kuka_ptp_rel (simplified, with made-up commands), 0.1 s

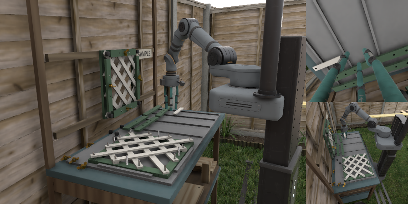R joints 26 -3 51 94 -10 40 -65, 576 -222 85, 0 0 -100, -53 85 0, 51. Torso joints 863. Base. Camera -267 1095 476, 58 -78 -22, -80 -60 -1

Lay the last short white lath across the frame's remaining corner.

PTP_REL {A1 1.33, A2 0.29, A3 2.15, A4 -5.41, A5 -1.69, A6 3.92, A7 -4.11}
